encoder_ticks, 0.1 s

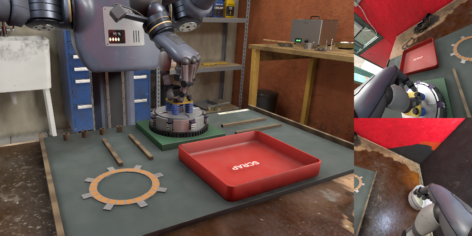R joints 107 70 -69 118 -103 106 -117, 461 -346 297, 0 0 -100, 92 -39 0, 96, tips 15 -12 123, 21 106 124, 4 106 125, -13 107 122, -28 104 102. L joints 121 10 -117 114 81 -83 130, 467 25 109, -1 0 -100, -88 -48 1, 5, tips 16 -32 125, 16 -59 126, 6 -45 63, -11 -43 56, -23 -42 52. Torso joints 529. Camera 1060 -232 268, -87 38 -31, 40 92 2
3269,2846,1260,3389,878,3254,718,96,15,-12,123,21,106,124,4,106,125,-13,107,122,-28,104,102,3421,2160,721,3346,2970,1108,3526,5,16,-32,125,16,-59,126,6,-45,63,-11,-43,56,-23,-42,52,529

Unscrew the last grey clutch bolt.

3269,2845,1260,3388,878,3254,718,96,15,-12,123,21,106,124,4,106,125,-13,107,122,-28,104,102,3432,2260,703,3431,2835,1268,3295,9,16,-29,125,15,-63,126,6,-44,69,-10,-42,61,-22,-40,55,529
